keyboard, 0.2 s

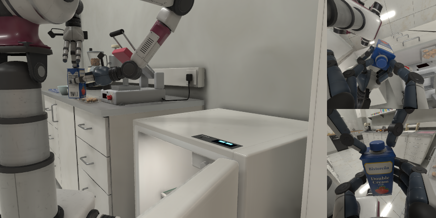R -353 32 1020, -97 17 17, 17 0 99, 50, tips 0 -37 145, 23 30 147, 0 30 146, -23 30 147. L -363 -37 1018, 0 100 0, -21 0 98, 37, tips 0 28 145, 23 -103 129, 0 -26 146, -23 -103 129. Camera 1039, 0 15 99, 100 1 0

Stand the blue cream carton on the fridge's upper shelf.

R> x15 L> x8 thumb 0 -4 0 middle 0 4 0
